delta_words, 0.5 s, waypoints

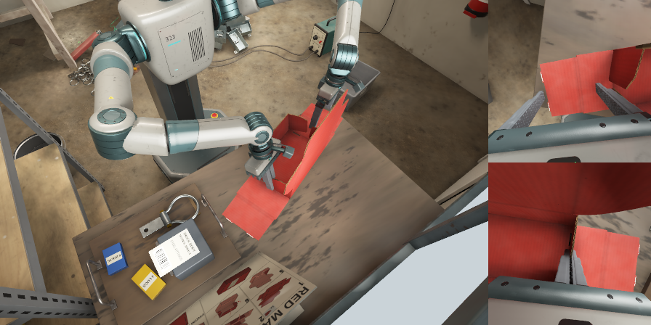R 93 793 387, 22 96 -16, -59 0 -81, 3. L 304 789 687, -3 100 -5, -59 -6 -81, 126. Base. Camera 811, 0 86 51, 100 0 0

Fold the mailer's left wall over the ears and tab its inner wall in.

R down 12 tipaway 0 close 3 L left 3 up 6 near 13 tipnear 2 tipleft 1 B500500501
